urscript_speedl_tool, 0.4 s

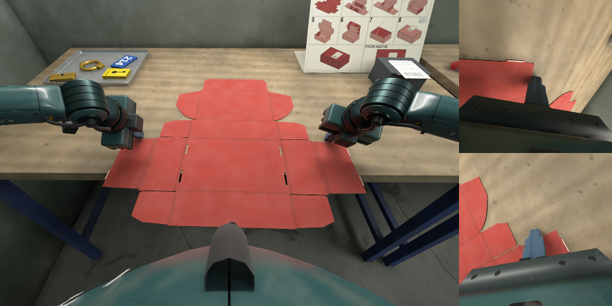R 261 388 406, 1 86 51, 94 17 -31, 0. L -241 390 419, 1 84 53, 1 -53 84, 0. Base. Head 0 48. Camera 1185, 0 74 67, 100 0 0

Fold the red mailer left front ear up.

speedl(in_tool([0.020, -0.007, -0.038, 0.00, 0.00, 0.00]), a=5) # right
rq_move(254) # right
speedl(in_tool([0.001, 0.022, -0.038, 0.00, 0.00, 0.00]), a=5) # left
rq_move(255) # left
set_base([0.000, 0.000, 0.000])
set_head([0.00, 0.00])
